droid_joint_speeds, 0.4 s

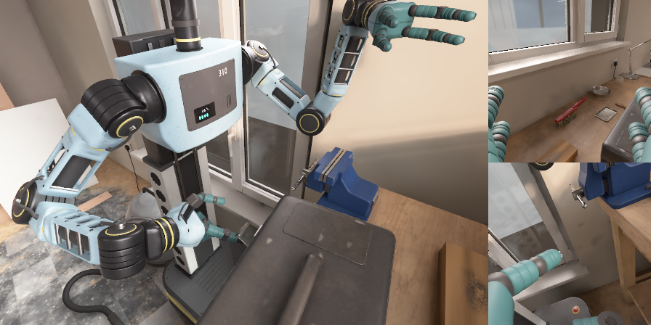R joints -35 38 26 133 -68 83 -143, 287 -179 978, 6 93 -37, 93 -19 -31, 91, tips 19 -15 131, 19 92 115, -19 -22 84, -19 -66 131. L joints 50 5 5 121 52 -89 81, 530 118 1320, 71 -70 -7, -71 -71 -3, 112, tips 19 66 131, 19 -66 131, -19 -66 131, -19 66 131. Torso joints 707. Camera 579 -450 1393, -51 63 -58, 79 61 -3

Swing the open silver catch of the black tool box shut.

[0.17, 0.13, 0.07, 0.03, 0.13, 0.00, 0.23, 0.18, 0.000, 0.000, 0.000, 0.000, 0.000, 0.000, 0.000, 0.000, 0.000, 0.000, 0.000, 0.000, 0.00, 0.00, 0.00, -0.01, 0.00, 0.00, 0.00, 0.00, 0.000, 0.000, 0.000, 0.000, 0.000, 0.000, 0.000, 0.000, 0.000, 0.000, 0.000, 0.000, 0.000]
